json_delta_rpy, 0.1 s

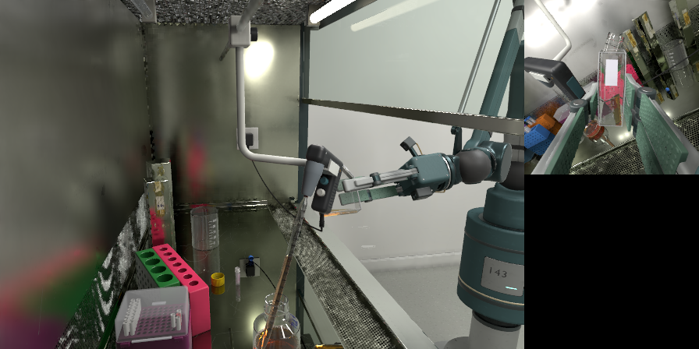R 778 -315 232, 70 -71 -13, -65 -53 -55, 39. Camera 1542 -10 458, -79 -57 -23, -59 81 -1

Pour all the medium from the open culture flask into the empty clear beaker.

{"arm": {"position": {"x": 0.2, "y": -23.5, "z": 5.5}, "rotation": {"roll": 3.1, "pitch": -1.0, "yaw": 0.0}, "grip": 0.20}}
